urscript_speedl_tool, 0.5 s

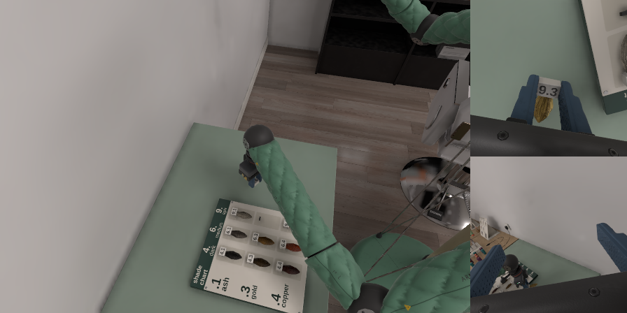R 214 337 1071, -82 9 -56, -55 13 82, 110. L 61 847 580, 0 100 0, -74 0 -67, 25. Base. Camera 916, -1 78 63, 100 1 0

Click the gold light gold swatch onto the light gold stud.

speedl(in_tool([0.000, 0.000, 0.000, 0.00, 0.00, 0.00]), a=5) # right
rq_move(0) # right
speedl(in_tool([0.059, 0.039, -0.015, 0.00, -0.01, 1.54]), a=5) # left
rq_move(255) # left
set_base([0.000, 0.000, 0.000])
